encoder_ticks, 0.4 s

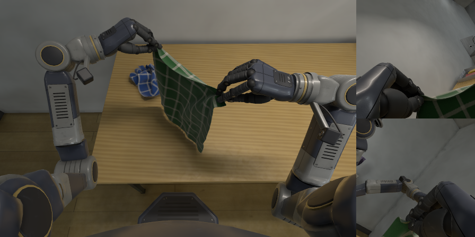R joints 56 23 -34 119 108 -94 -48, 342 -102 1154, 17 75 -64, 4 65 76, 0, tips 13 41 124, 22 47 125, 3 49 126, -11 43 120, -27 49 110. L joints 25 31 -17 101 84 -73 -39, 511 66 1154, 28 -73 -63, -39 51 -77, 0, tips 18 -49 123, 22 -58 128, 5 -42 122, -12 -47 121, -27 -48 109. Torso joints 635. Base. Head 0 60. Camera 100 0 1479, 50 0 -87, 0 -100 0
2689,2307,1666,3400,3274,977,1500,0,13,41,124,22,47,125,3,49,126,-11,43,120,-27,49,110,2335,2402,1852,3192,3001,1215,1604,0,18,-49,123,22,-58,128,5,-42,122,-12,-47,121,-27,-48,109,635,0,0,2048,2048,2733

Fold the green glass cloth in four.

2703,2247,1660,3350,3242,929,1407,0,20,79,102,18,27,113,5,36,119,-11,43,119,-27,49,110,2336,2360,1827,3154,3005,1242,1525,0,20,-81,103,18,-29,114,5,-38,119,-12,-47,121,-27,-49,109,635,0,0,2048,2047,2733
